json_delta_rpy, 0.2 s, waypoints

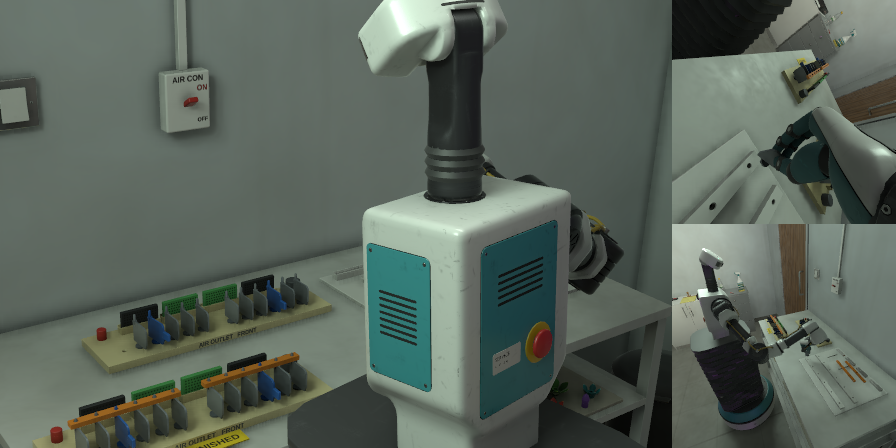R 436 -442 88, 25 10 -96, -18 98 5, 0, tips 15 40 124, 24 53 125, 6 54 125, -10 40 59, -21 40 53. Base. Camera -626 826 822, 66 -66 -35, -70 -71 2

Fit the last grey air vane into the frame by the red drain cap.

{"arm": {"position": {"x": 20.8, "y": 35.6, "z": 10.0}, "rotation": {"roll": 0.0, "pitch": 0.0, "yaw": -5.3}, "thumb": {"thumb_x": 2.1, "thumb_y": 13.8, "thumb_z": -5.1}, "index": {"index_x": -1.3, "index_y": -6.3, "index_z": -2.3}, "middle": {"middle_x": -1.0, "middle_y": -5.8, "middle_z": -3.0}, "ring": {"ring_x": -0.1, "ring_y": 0.5, "ring_z": -1.2}, "little": {"little_x": 0.1, "little_y": 0.7, "little_z": -1.2}}, "base": {"forward": 0.1, "left": 0.3, "turn_left": 0.0}}
